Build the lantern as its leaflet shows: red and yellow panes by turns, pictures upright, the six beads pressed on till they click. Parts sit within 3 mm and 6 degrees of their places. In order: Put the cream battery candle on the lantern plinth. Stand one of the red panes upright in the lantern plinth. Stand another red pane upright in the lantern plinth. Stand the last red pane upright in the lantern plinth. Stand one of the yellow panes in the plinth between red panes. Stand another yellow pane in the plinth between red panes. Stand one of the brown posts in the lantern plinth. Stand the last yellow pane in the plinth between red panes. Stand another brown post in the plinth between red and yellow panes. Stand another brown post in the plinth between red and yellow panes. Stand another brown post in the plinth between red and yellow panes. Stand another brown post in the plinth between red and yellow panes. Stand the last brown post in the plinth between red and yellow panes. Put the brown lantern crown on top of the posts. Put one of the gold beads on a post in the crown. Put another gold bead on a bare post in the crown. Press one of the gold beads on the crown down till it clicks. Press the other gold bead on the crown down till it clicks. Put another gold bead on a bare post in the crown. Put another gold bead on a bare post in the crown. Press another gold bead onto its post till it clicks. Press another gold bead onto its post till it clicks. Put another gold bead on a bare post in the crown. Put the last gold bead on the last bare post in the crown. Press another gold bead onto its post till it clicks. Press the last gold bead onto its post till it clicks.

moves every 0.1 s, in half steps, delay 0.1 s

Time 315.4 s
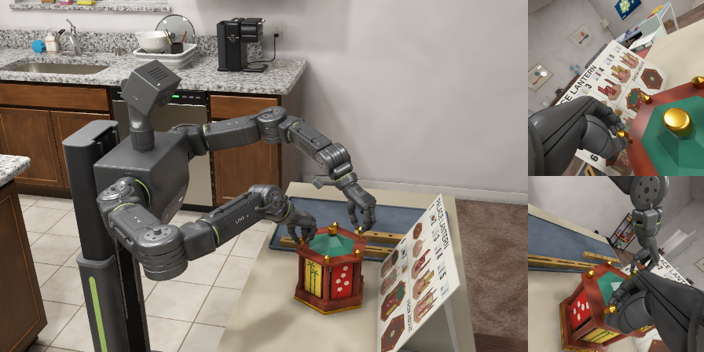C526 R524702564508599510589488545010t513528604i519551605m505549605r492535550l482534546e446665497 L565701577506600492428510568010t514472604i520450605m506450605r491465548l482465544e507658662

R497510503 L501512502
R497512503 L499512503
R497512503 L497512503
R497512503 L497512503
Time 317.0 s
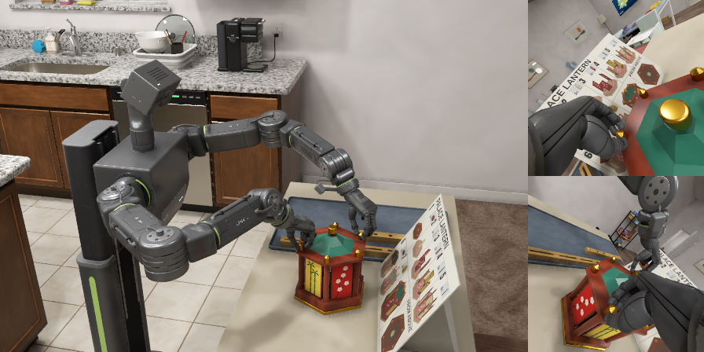C526 R524706565508599507589489545012t512527605i520552605m505550605r492535550l482534546e447666497 L565705577503600494427506568011t513473604i520449606m505449605r491465548l482465544e507660660

Rt500497500i500503500m500503500 Lt500503500i500497500m500497500
Rt500495500i500504500m500506500r500500501l500500501 Lt500505500i500494500m500495500r500500502l500500501
Rr500498503l500499502 Li500495500r500501504
Rr500499504l500499503 Lr500501503l501502503
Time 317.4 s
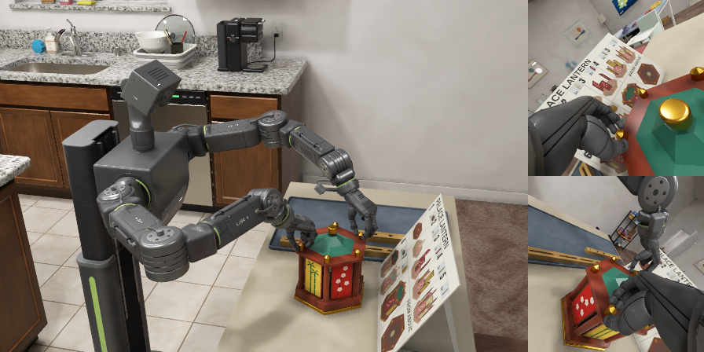C526 R524706565508599507589489545018t512524605i520555605m505554605r492535550l482534546e447666497 L565706577503600494427506568018t512476604i520445606m505446605r491465548l482465544e507660660

Rl501499502 Ll500501503
R499496503r500500502l501499502 L497492503t500501501r500500502l500501502
R499486503r500500502l500500501 L495478504l500501503
R496474501498500501500t500499500l500500501e501480504 L491468510503500503500
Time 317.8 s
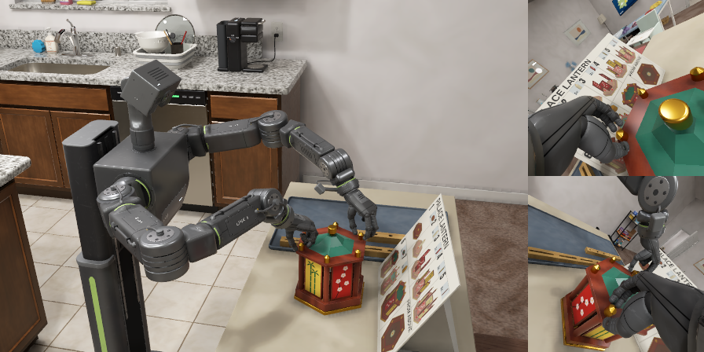C526 R524706565508599507589489545023t512522604i520557605m505557605r492534554l482533549e447666497 L565705577503600494427506568024t512479604i520442606m505443605r491466552l482466547e507660660

R491468499496500506500l500500501e501476504 L483472517510500505500r500500502l501501502
R486470497493500509500 L478482521513498506500
R481480494490500512500 L483492517l500500501
R481490494490500512500 Lr500500501
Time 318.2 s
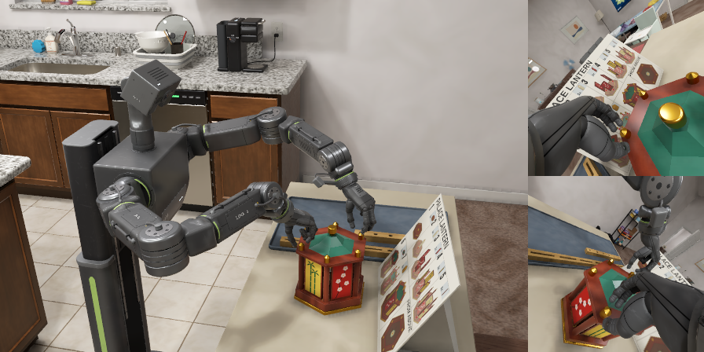C526 R523702564506600505589493545024t512521604i520557605m505557605r492534555l482533550e447663497 L563701579501600498427502568024t512479605i520442606m505443605r491466554l482468549e507657661

R486496497493500509500
hold
hold
hold
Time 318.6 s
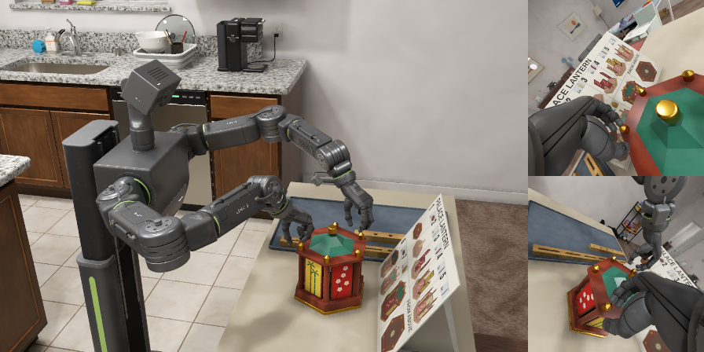C526 R520701563500600500589500545024t512521604i520557605m505557605r492534555l482533550e447661498 L562701580500600500427500568024t512479605i520442606m505443605r491466555l482467550e507656661

hold
hold
L495498504
hold
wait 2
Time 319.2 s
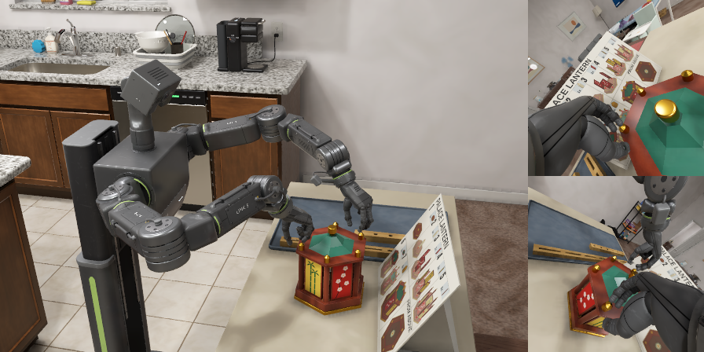C526 R520701563500600500589500546024t512521604i520557605m505557605r492534555l482533550e447661498 L562701581500600500427500568024t512479605i520442606m505443605r491466555l482467550e507656662

R499506503
R497514503
R497522503
R497526503 L498500501
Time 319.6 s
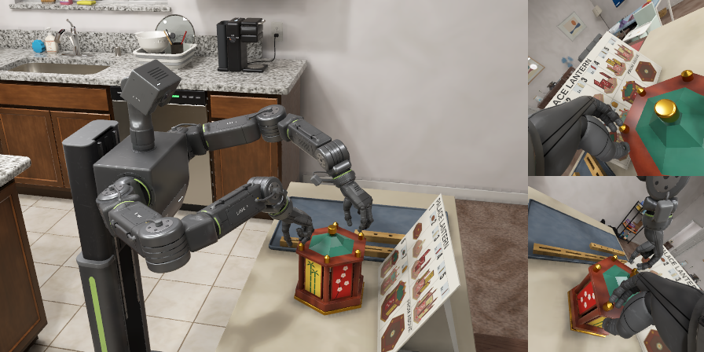C526 R520702563500600500589500546024t512521604i520557605m505557605r492534555l482533550e448662498 L562701581500600500427500568024t512479605i520442606m505443605r491466555l482467550e507656662

R499530503m501501501 L497504499
R498534501m501503502 L499512496
R498528501m501505503 L499520496
Rm501507504 L499528498
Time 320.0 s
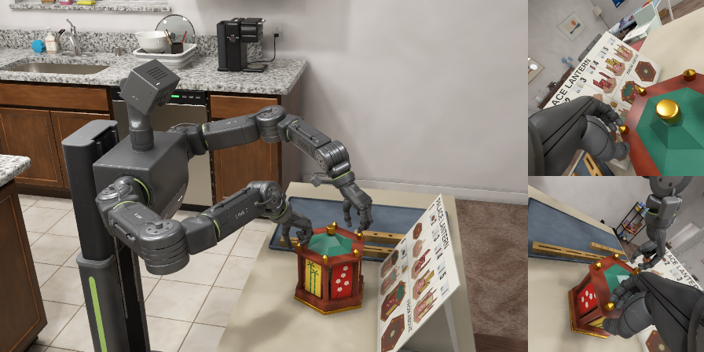C526 R520704563502600501589498545022t512521604i520558605m505552602r492534555l482533550e448663498 L561702580500600500427500568024t512479605i520442606m505443605r491466555l482467550e507657661

R498514501m501509506 L500530500
R497504499m502511506 L501532502
R498490501m502512507 L501530502i500501500m501496503
R500476500m502512506 L499526503m501495504
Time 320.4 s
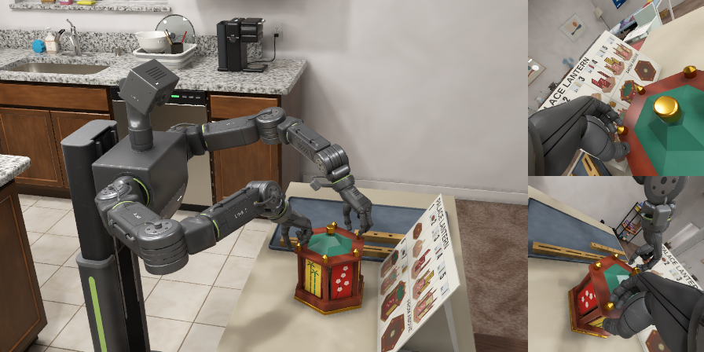C526 R520704563501600500589498545023t512521604i520559605m505553603r492534555l482533550e448663498 L562704580501600499427501568023t512479605i520442605m504446602r491466555l482467550e507658661

R500462500i499497500m502512505 L496516501m502494505
R496452495499502503500m501508502 L494504502i499501500m502492506e499498496
R480446469498508501500m499496498 L494490502m502491506e499492492
R463444441500516500500i500501500m499493497 L494476502e496484495
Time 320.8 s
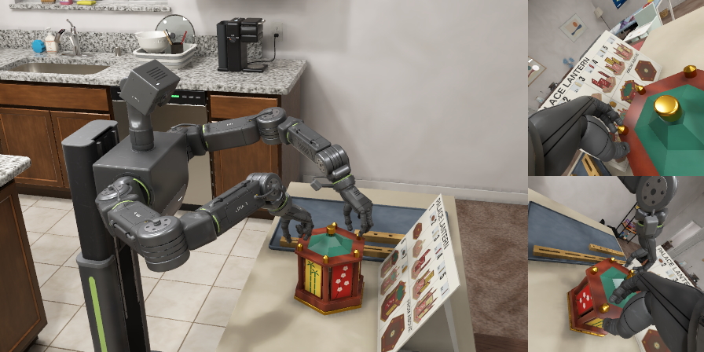C526 R520698563500600500589500545028t512521604i520557606m507566609r492534555l482533550e447661498 L562704580501600499427501568023t512479605i521441606m505445603r491466555l482467550e507658661

R449446419500522500500i500501500m499493497 L493460505m501491504e495480498
R443448415500524500500 L488448515m501495502e495476510
R450456429500520500500 L471452549m499503499e493472551
R464468449498514501500 L452462584m499505498e488470594
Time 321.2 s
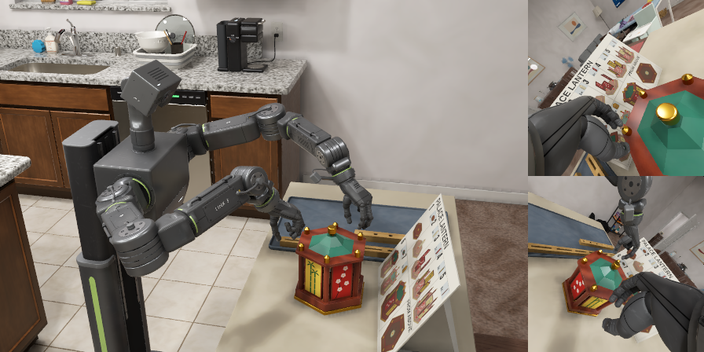C526 R512689549501600500594499534025t512521604i520558606m506558605r492534555l482533550e436660493 L561697581500600500427500568027t512479605i520443605m507437608r491466555l482467550e506655662

R481482473499508503500 L439472612i500499500m499505497e479474623
L435476624501502502500e470482633
L433478625e461488632
L431478624
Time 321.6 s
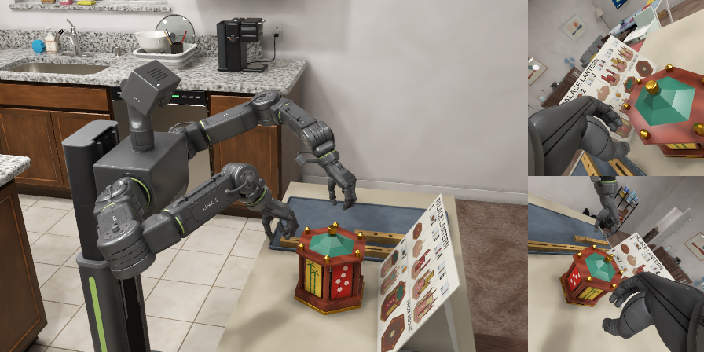C526 R509686544500600500596500529025t512521604i520558606m506558605r492534555l482533550e430660490 L550692601501600500427501568024t512479605i520442605m505442605r491466555l482467550e501649686

L428478623
R496500501 L428476623
L432478621
L435478618
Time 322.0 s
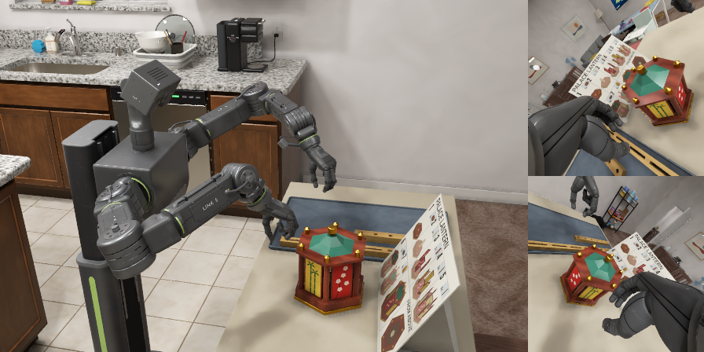C526 R509686544500600500596500529025t512521604i520558606m506558605r492534555l482533550e430659490 L540689620501600500427501568025t512479605i520442605m505442605r491466555l482467550e494650703

L446484597
L458486571
L474492539e473506529
L488496519e486498514
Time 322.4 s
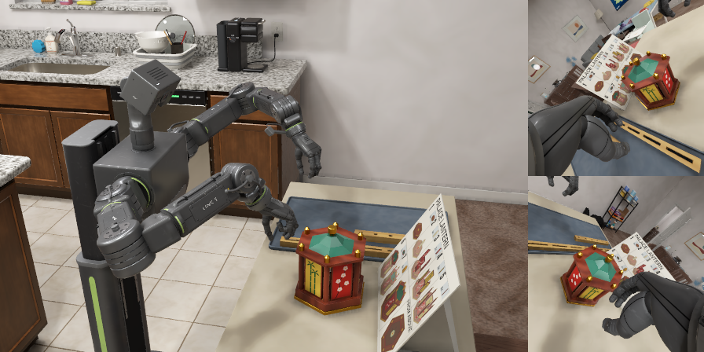C526 R508686544500600500596500529025t512521604i520558606m506558605r492534555l482533550e430660490 L531686636500600500427500569025t512479605i520442605m505442605r491466555l482467550e482654719

hold
hold
L498498501500500500500
hold
